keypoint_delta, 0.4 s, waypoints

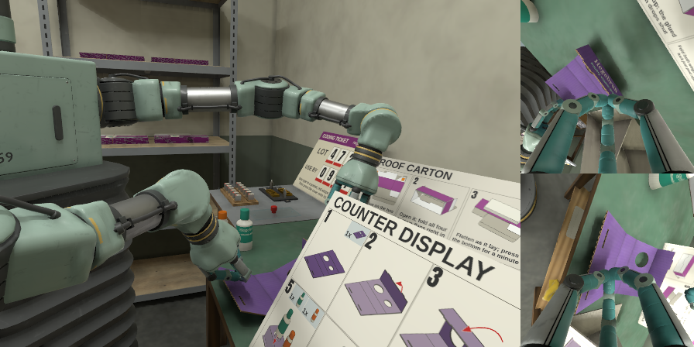R -37 345 600, 35 81 47, 86 -48 17, 0, tips 0 -3 145, 8 6 146, -6 7 145. L 182 271 689, -32 94 -11, 89 34 30, 0, tips 0 8 146, 7 -3 145, -7 -3 145. Base. Camera 413, 1 22 98, 100 -3 0

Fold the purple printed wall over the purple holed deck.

R477512493500500500500500500t500506497i493495495m506493497 L500500500t500496499i494503497m506502497 B500500500
